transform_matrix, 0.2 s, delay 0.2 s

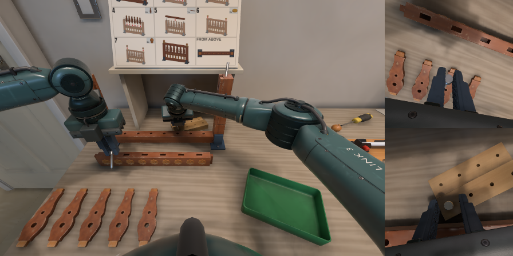R 623 60 64, 51 6 -86, 12 -99 0, 31. L 398 227 141, 0 -1 -100, 12 -99 1, 12. Base. Head 0 40. Camera 114 0 461, 77 0 -64, 0 -100 0
right matrix: 0.854 0.117 0.507 0.623 0.101 -0.993 0.060 0.060 0.510 0.000 -0.860 0.064; gripper: 0.031
left matrix: 0.993 0.119 -0.003 0.398 0.119 -0.993 -0.012 0.227 -0.005 0.011 -1.000 0.141; gripper: 0.012
base: 0.000 0.000 0.000
head: 0.000 0.699

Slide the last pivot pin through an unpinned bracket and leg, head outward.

right matrix: 0.853 0.117 0.509 0.628 0.100 -0.993 0.061 0.061 0.512 -0.001 -0.859 0.057
left gripper: 0.000
